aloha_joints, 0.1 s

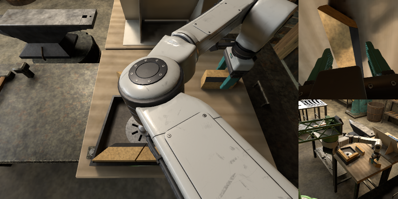R joints -41 74 86 84 -74 -92 43, 849 -36 904, 0 0 -100, -100 -8 0, 68. Torso joints 423. Base. Head 6 62. Camera 506 202 1325, 47 5 -88, 11 -99 0
[-0.716, 1.300, 1.505, 1.472, -1.292, -1.607, 0.747, 0.72, 0.423, 0.000, 0.000, 0.000, 0.106, 1.084]

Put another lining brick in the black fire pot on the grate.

[-0.716, 1.300, 1.505, 1.472, -1.292, -1.608, 0.747, 0.30, 0.423, 0.000, 0.000, 0.000, 0.106, 1.082]
